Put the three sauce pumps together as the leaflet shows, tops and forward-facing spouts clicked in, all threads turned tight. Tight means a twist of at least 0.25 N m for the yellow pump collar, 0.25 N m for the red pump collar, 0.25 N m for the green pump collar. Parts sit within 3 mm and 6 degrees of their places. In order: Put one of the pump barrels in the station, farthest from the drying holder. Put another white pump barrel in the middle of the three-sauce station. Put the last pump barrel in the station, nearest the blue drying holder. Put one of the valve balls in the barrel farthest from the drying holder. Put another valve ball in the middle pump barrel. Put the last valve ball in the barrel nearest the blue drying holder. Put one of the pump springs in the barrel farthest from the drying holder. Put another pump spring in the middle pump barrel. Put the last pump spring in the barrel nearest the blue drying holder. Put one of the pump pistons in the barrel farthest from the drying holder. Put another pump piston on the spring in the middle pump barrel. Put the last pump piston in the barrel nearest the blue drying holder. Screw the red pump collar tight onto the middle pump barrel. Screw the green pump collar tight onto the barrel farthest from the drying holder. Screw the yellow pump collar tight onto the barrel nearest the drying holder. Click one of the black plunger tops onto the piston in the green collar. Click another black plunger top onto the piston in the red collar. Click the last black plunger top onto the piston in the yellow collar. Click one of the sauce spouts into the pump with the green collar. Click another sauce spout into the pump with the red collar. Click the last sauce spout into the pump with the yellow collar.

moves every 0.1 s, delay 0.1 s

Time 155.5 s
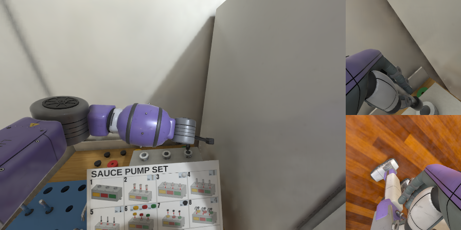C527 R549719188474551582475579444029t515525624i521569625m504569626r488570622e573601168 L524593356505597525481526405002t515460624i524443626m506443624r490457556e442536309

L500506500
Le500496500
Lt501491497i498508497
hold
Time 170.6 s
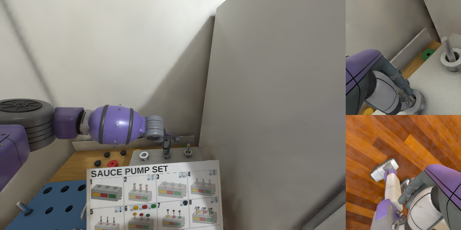C527 R549719188474551582475579444029t515525624i521569625m504569626r488570622e573601167 L497605357500600500481500402002t515462624i524446626m506444625r490457555e425535304

hold
hold
Lt500494498i499504499m500504498
L500498500t500498499i500501499m500501499
L500494500t500501500i500499500m500499500
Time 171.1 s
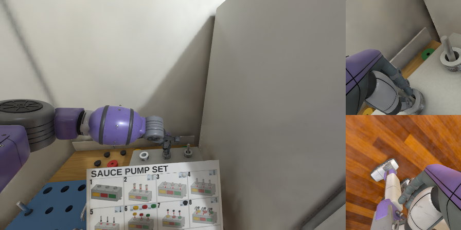C527 R549719188474551582475579444029t515525624i521569625m504569626r488570622e573601167 L497606357500600500481500402003t515463624i524446626m506444625r490457555e425536304

L500488500t500501500i500498500m500499500
L500478500t500502500i500498500m500498500
L499470499t500502500i500498500m500497500
L493469497500499500500t500505500i499493500m500494500r500501502
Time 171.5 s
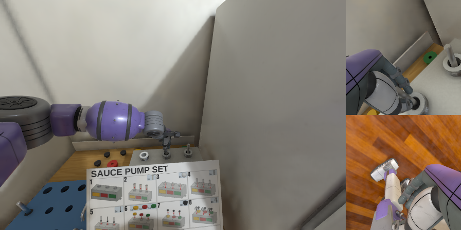C527 R549719188474551582475579444029t515525624i521569625m504569626r488570622e573601167 L497599356500600500481500402007t515465624i524443626m506442625r490457555e424534304

L484474495500497500500t500509500i499489500m500491500r500501505e486485491
L470485490500495500500t500507500r500502508
L457495485499493500500i500495500r500502507
L450505482499492500500r500501505
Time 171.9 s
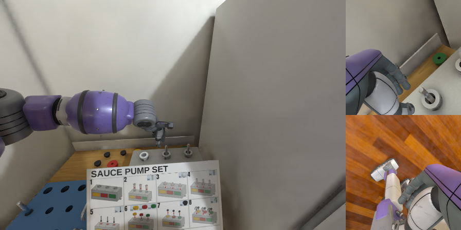C527 R549719188474551582475579444029t515525624i521569625m504569626r488570622e573601168 L488590354500600500486500401025t515473624i523433626m506433625r490459562e417529300

L449508482500492500500t500501500
L450510482500492501500r500500502e464506470
L448510482499491501500
L449510482499491500500
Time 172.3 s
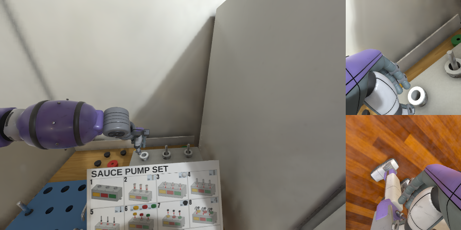C527 R549719188474551582475579444029t515525624i521569625m504569626r488570622e573601168 L467594347500600500497500400026t515474624i524433626m506433625r490460566e401532289

L449511482499491500500
L449511482500491500500
L449510482500492501500
L450510482500492501500
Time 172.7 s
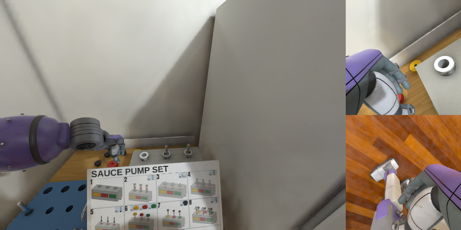C527 R549719188474551582475579444029t515525624i521569625m504569626r488570622e573601168 L445598340501600500510500401026t515474624i524433626m506433625r490460566e388537273

L450510482500491500500
L450510482500491500500
L449511482499492500500e489512456
L449510482499492501500e492513457
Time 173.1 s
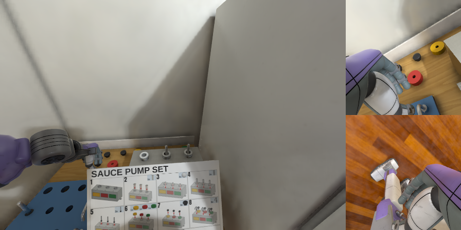C527 R549719188474550582475579444029t515525624i521569625m504569626r488570622e573601168 L424602332500600500522500403026t515474624i524433626m506433625r490460566e379542255

L449510482500491500500e495513459
L450510482500491500500e497510461
L448511481500491501500e499508462
L449510482500492501500e501507467
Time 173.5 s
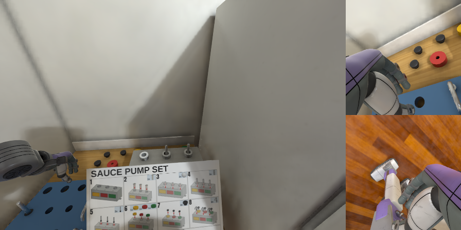C527 R549718188474551582475579444029t515525624i521569625m504569626r488570622e573600167 L403606325500600500534500406026t515474624i524433626m506433625r490460566e376546237

L449510482500492500500e502505470
L449512482500491500500e503505474
L449515482500491500500e503504478
L453518483500492500500e503504484
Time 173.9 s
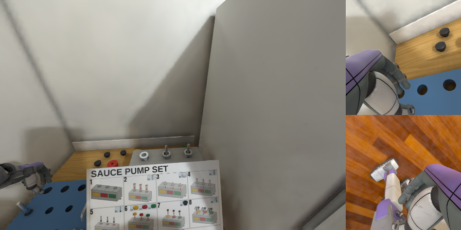C527 R549719188474550582475579444029t515525624i521569625m504569626r488570622e573601168 L381611318500600500546500411026t515474624i524433626m506433625r490460566e377549224

L456523484500493501500e502502490
L463528487500494501500e501502497
L473531491500495500500e501505501
L485531494
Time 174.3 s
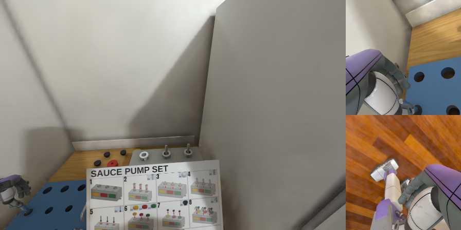C527 R549718188474551582475579444029t515525624i521569625m504569626r488570622e573600167 L364621312500600499554500416026t515474624i524433626m506432625r490460566e377550219

L494526498
L499519499
L500510500
L500505500
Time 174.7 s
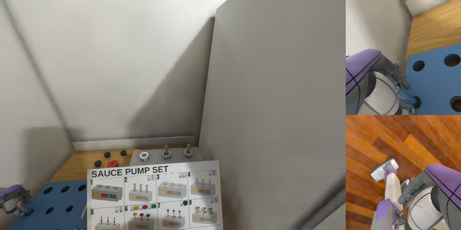C527 R549719188474550582475579444029t515525624i521569625m504569626r488570622e573601168 L361632311500600500555499417026t515474624i524433626m506432625r490460566e377552222

hold
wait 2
Lt500495500i500506500m500505500
hold
Li500506500m500505500
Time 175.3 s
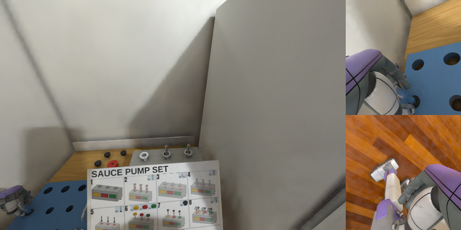C527 R549719188474551582475579444029t515525624i521569625m504569626r488570622e573601168 L361632312500600500555500417024t515473624i524434626m506433625r490460566e377553223

Lt500496500i500506500m500505500
Lt500496500i500506500m500505500
Lt500496500i500507500m500505500
Lt500496500i500507500m500505500
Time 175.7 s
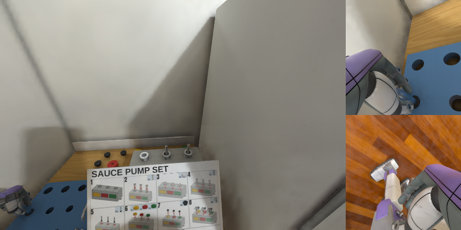C527 R549719188474551582475579444029t515525624i521569625m504569626r488570622e573601168 L361632312500600500555500417011t515467624i524442626m506440626r490460566e377553223

Lt500496500i500506499m500505500
Lt500499500i500503499m500501500
Lt501495498i499503498m500502498r500500499
Lt501490496i499504498m500504497r500500497
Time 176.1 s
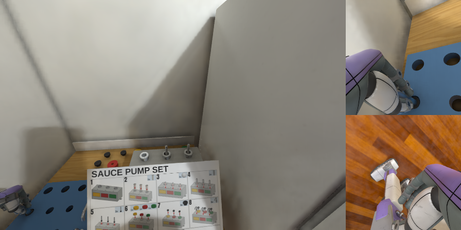C527 R549719188474551582475579444029t515525624i521569625m504569626r488570622e573601168 L361632312500600500555500417005t515466625i524448626m506444626r490460566e377553223

Lt501489496
L500497500t501490497i499505499m499505498r500500497
L500491500r500500497
L501481501
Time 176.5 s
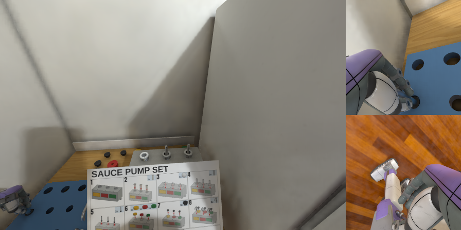C527 R549719188474551582475579444029t515525624i521569625m504569626r488570622e573601168 L361632312500600500555500417003t515463624i525448625m506444625r490460563e377552222

L504470502m500506497r500500497
L513463505501500501500e501498491
L525461509r500499497e501502495
L536465515502500502500
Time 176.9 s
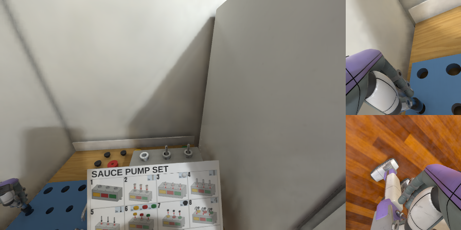C527 R549719188474551582475579444029t515525624i521569625m504569626r488570622e573601168 L364621312500600500555501417001t516462624i524449626m506444625r490460559e378550219

L544472518502500502500
L550478520503500502500r500499498
L553483521503500502500
L552486521503500502500
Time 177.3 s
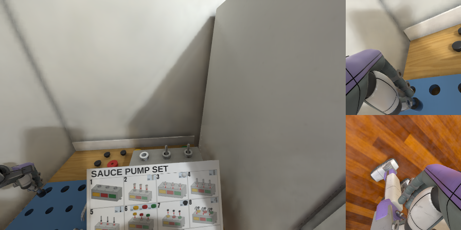C527 R549719188474551582475579444029t515525624i521569625m504569626r488570622e573601168 L381608319497600504555505417001t516463624i524449626m506444625r490458557e377550223

L554487521503500501500e499493542
L553488521503500501500e501491546
L553488521503500502500e505488552
L552489520502500502500t499492497r500499500
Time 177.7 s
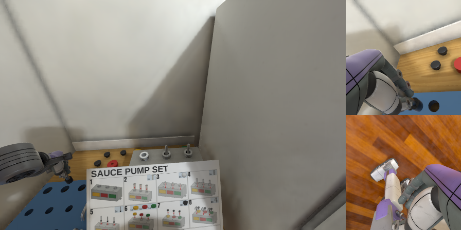C527 R549719188474551582475579444029t515525624i521569625m504569626r488570622e573601168 L403602327494599509555510417001t516463624i524449626m506444625r490458556e377546240

L553487521502500502500
L554488521502500502500
L552488521503500502500
L552488520503501502500e531481555
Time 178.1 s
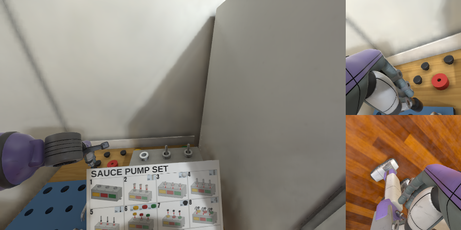C527 R549719188474551582475579444029t515525624i521569625m504569626r488570622e573601167 L425597335491599512555515418001t515463623i524449626m506444625r490457556e383539264

L553488520503501502500e536481552
L552487521503500502500e542484549
L553488521503500502500e547487546
L550491520503500502500e545489538
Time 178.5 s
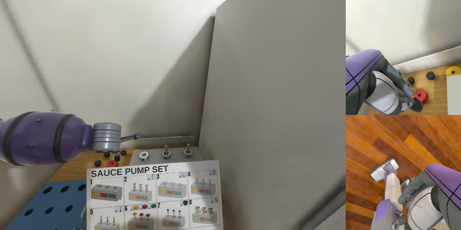C527 R549719188474551582475579444029t515525624i521569625m504569626r488570622e573601168 L447592344488598517554520418001t515463623i524449626m506444625r490457556e399532286

L548495518503500502500
L540501515
L530509511502501501500
L517513507
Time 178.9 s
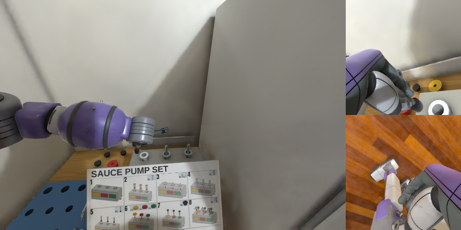C527 R549719188474551582475579444029t515525624i521569625m504569626r488570622e573601168 L467590351486597520554525419001t515463623i524449626m506444625r490457556e417530300

L507512503501500500500
L502508501
hold
hold
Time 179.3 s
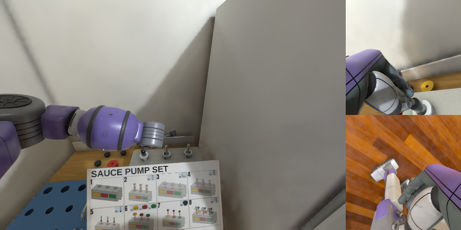C527 R549719188474551582475579444029t515525624i521569625m504569626r488570622e573601168 L471595353485597521554526420001t515463623i524449626m506444625r490457556e422533303

hold
L500501500
L500502500
L500504500
L500504500
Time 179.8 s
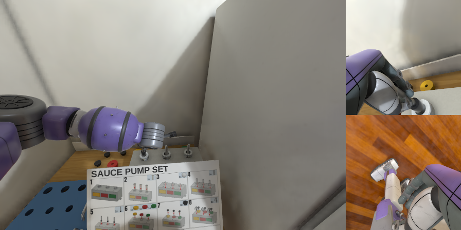C527 R549719188474551582475579444029t515525624i521569625m504569626r488570622e573601168 L471596353485597521553526420001t515463623i524449626m506444625r490457556e422533303

L501503499
L502502498
L502502497t499493498i498504498m500507497
L503502496
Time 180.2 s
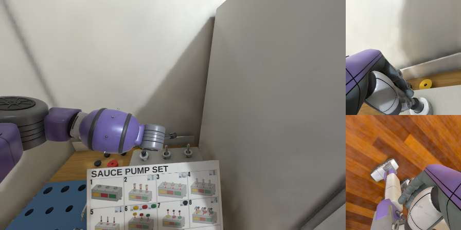C527 R549719188474551582475579444029t515525624i521569625m504569626r488570622e573601168 L472597353485597521553526420001t515463623i524449626m506444625r490457556e423534303

L502502497498500499500
L500502500496500497500
L497501504493500495500t500491497i499502499m500506497e492496496
L496501505491500494500e493494496
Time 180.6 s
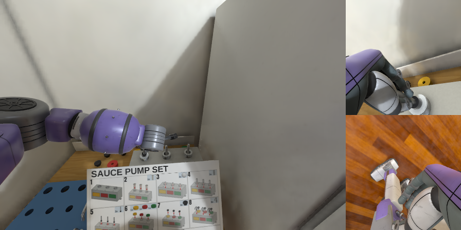C527 R549719188474551582475579444029t515525624i521569625m504569626r488570622e573601168 L472598352487597519554523419002t515464624i523450625m506444625r490457556e422534303

L496500506491500493500e493496496
L496501506492500493500e492500496
L496501506492500494500
L497502505494500496500
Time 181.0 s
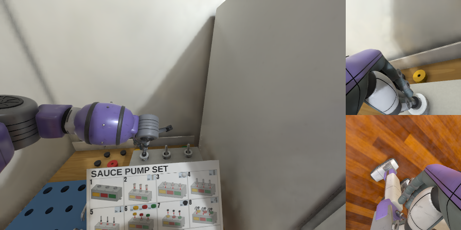C527 R549719188474551582475579444029t515525624i521569625m504569626r488570622e573600167 L471598353496600507555508417002t515463624i523449625m506444625r490457556e419533301

L497504504497500498500
L498506502499500499500
L498506501499500499500
L499505501
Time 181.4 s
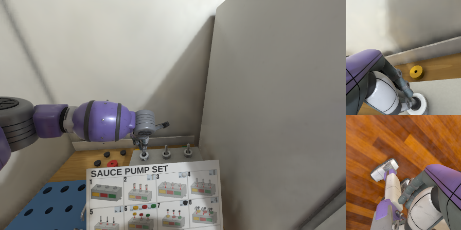C527 R549718188474551582475579444029t515525624i521569625m504569626r488570622e573600167 L470600355500600500556501417002t515463624i523449625m506444625r490457556e418533301

L500506501
L500506500
L500506500
L500506500
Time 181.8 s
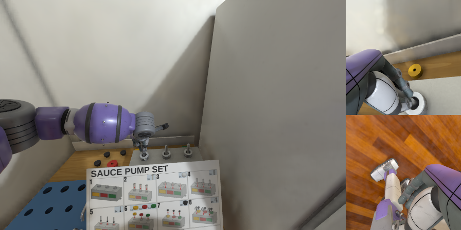C527 R549718188474551582475579444029t515525624i521569625m504569626r488570622e573600167 L470602355500600500555500417001t515463624i523449625m506444625r490457556e418535301

L500506500
L500506500
L500505500
L500504500
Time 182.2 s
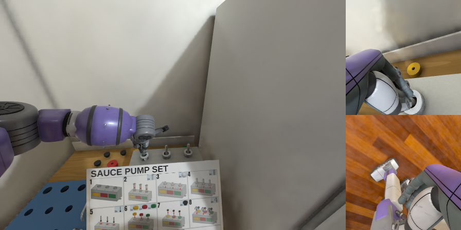C527 R549718188474551582475579444029t515525624i521569625m504569626r488570622e573600167 L470605355500600500556500417001t515463624i523449625m506444625r490457556e418536301

hold
hold
hold
L500499500t500496499i500501500m500504498
L500498500t500499500i500501500m500501500
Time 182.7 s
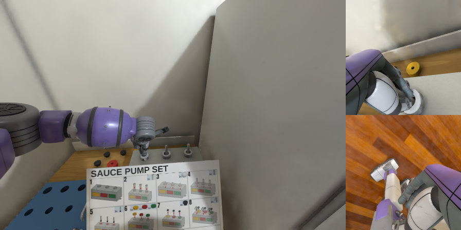C527 R549718188474551582475579444029t515525624i521569625m504569626r488570622e573600167 L470606355500600500556500417002t515463624i523449625m506444625r490457556e418536301

L500494500t500501500i500499500m500499500
L500489500t500502500i500498500m500498500
L500479500t500502500i500497500
L499472500t500502500i500497500m500498500
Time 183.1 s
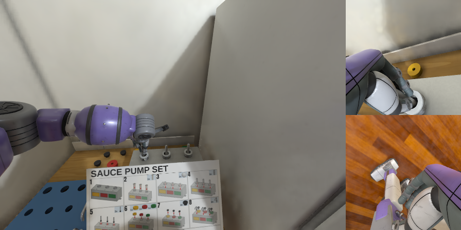C527 R549718188474551582475579444029t515525624i521569625m504569626r488570622e573600167 L470602355500600500556500417006t515465624i524447625m507441626r490457556e418536301

L496472501500501500500t500508500i500488500m500493500r500501503e494486495
L490478502t500513500i500483500m500488500r500502506e491487493
L478490505500503500500t500518500i500480500m500484499r500503507
L467501508500505500500t500519500i500481500m500483500r500502506
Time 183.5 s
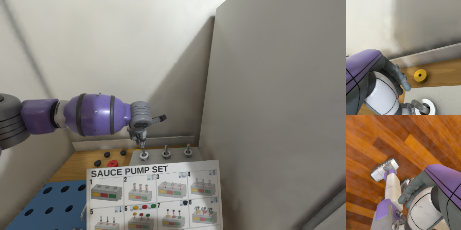C527 R549719188474550582475579444029t515525624i521569625m504569626r488570622e573601168 L467592356500600500554500416027t515475624i524433625m507432626r490459560e415531299

L458512511500506500500t500519500i500482500m500482500r500501504
L454518512500506500500t500512500
L453522511500507500500t500505500i500493500e475510480
L453523511500507500500r500500501e478507480
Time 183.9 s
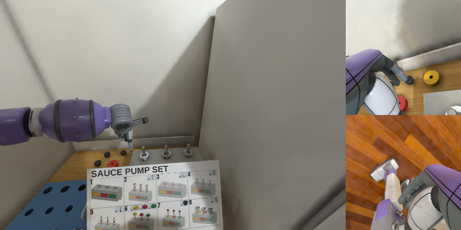C527 R549719188474550582475579444029t515525624i521569625m504569626r488570622e573601168 L450597361500600500547500412067t515495624i524413625m507413625r490460565e405534292

L455524511500507500500
L456525511501506500500
L457532510500506500500
L461532510501505500500
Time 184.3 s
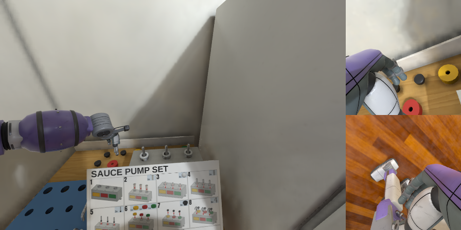C527 R549719188474551582475579444029t515525624i521569625m504569626r488570622e573601168 L431608366500600500538500407068t515495624i524412626m507412625r490460566e397538285

L469532508501504500500
L476532505500503500500
L486529503500502500500
L493525502e505507506
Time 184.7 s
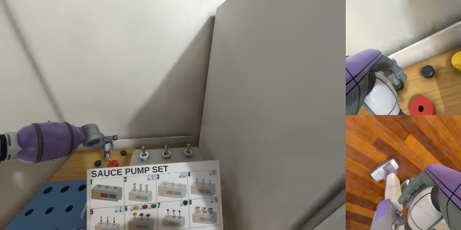C527 R549719188474551582475579444029t515525624i521569625m504569626r488570622e573601168 L419621369500600499533499405068t514495624i524412626m507412625r490460566e395543283

L497517501
L499510501
L501505500
hold
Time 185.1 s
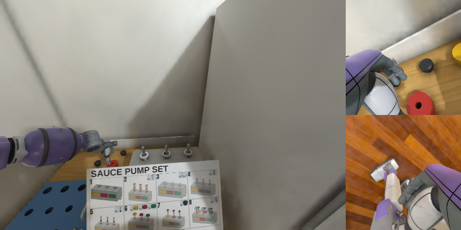C527 R549719188474551582475579444029t515525624i521569625m504569626r488570622e573600167 L418628369500600500532500405068t514495624i524412626m507412625r490460566e397545285

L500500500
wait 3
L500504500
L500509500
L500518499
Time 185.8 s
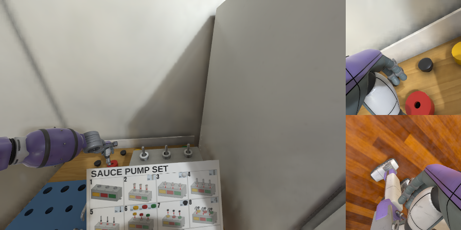C527 R549719188474551582475579444029t515525624i521569625m504569626r488570622e573600167 L418629369500600500532500405068t514495624i524412626m507412625r490460566e397546285

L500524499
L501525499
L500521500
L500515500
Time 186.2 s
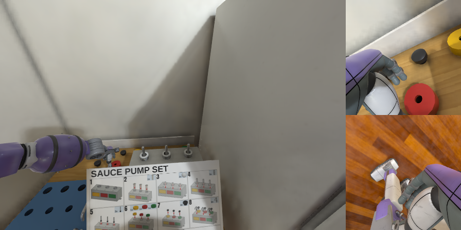C527 R549719188474551582475579444029t515525624i521569625m504569626r488570622e573600167 L418638369500600500532500405068t514495624i524412626m507412625r490460566e399550287

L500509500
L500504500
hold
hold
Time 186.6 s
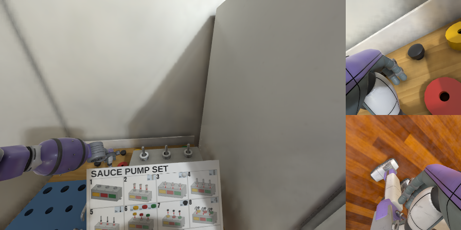C527 R549719188474551582475579444029t515525624i521569625m504569626r488570622e573600167 L418642369500600500532500405068t514495624i524412626m507412625r490460566e401552288

L500496500
L500491500
L500482500e495489497
L500476500e494486496
L500475500
